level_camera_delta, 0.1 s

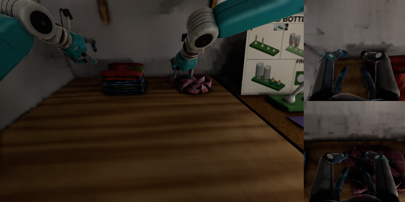R 127 177 456, 0 77 63, 71 44 -54, 45, tips 0 -30 123, 28 0 123, 0 29 123, -28 0 123. L -266 104 463, 2 54 84, 71 -60 36, 47, tips 0 30 123, 30 0 123, 0 -30 123, -30 0 123. Base. Head -11 37. Camera 996, 0 61 80, 100 0 0

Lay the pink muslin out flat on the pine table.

R500502500500500500502t500500500i501500500m500501500r499500500 L500500500500500500501t500500500i500500500m500499500r500500500 B500500500
